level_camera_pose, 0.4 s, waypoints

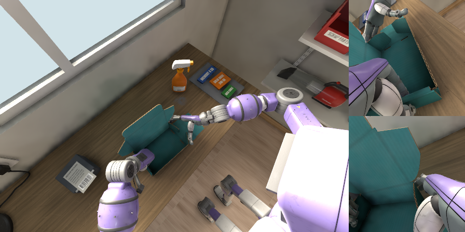R 24 726 221, -56 46 -69, -70 18 69, 96, tips 15 -36 107, 21 129 107, 4 130 109, -13 131 105. L -117 743 80, -14 98 -16, -59 -21 -78, 0, tips 15 -33 123, 17 -51 122, 6 -46 62, -10 -43 56. Base. Camera 1577, 1 92 40, 100 -1 0
R506681305444546431430518569096t500500500i500500500m500500500r500500500 L471686270486598484441479422000t500500500i500500500m500500500r500500500 B500500500

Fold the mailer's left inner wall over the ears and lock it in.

R505686304437547438430501571096 L471687270487598484441479422000t506471487i503515492m500501500
